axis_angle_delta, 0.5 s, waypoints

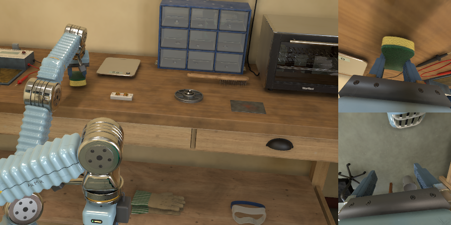R 425 -202 957, 0 0 -100, 0 100 0, 94. L 83 768 900, -15 43 -89, -94 -34 0, 44. Camera 563 -741 1520, -5 89 -45, 100 8 5

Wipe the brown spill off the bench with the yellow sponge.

right position: 0.0 0.0 0.0; rotation: 0.62 -0.77 -0.16 0.1
left position: -0.2 0.2 -1.2; rotation: 0.84 0.14 0.53 0.4; gripper: 4.3
